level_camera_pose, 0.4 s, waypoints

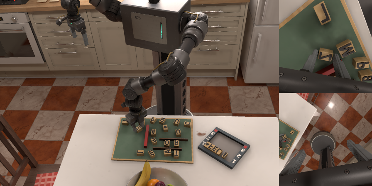R -408 808 1383, 0 100 0, -66 0 75, 110. L -130 1214 1077, 0 100 0, 80 -1 61, 41. Camera 1999, -7 66 74, 99 10 0
R398702596500600500434500575110 L468804519500600500580499561041

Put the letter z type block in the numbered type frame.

L468804519500600500580500561031
